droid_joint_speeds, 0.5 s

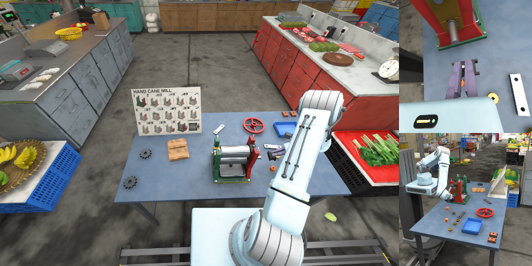R joints 28 60 -24 98 20 108 -27, 450 -206 116, 3 85 -53, 100 -4 0, 7. Torso joints 595. Base. Head 0 49. Camera 18 184 780, 65 0 -76, 0 -100 0

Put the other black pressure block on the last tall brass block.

[-0.04, -0.52, 0.01, 0.14, -0.31, 0.24, 0.18, 1.00, 0.000, 0.000, 0.000, 0.000, 0.00, 0.00]
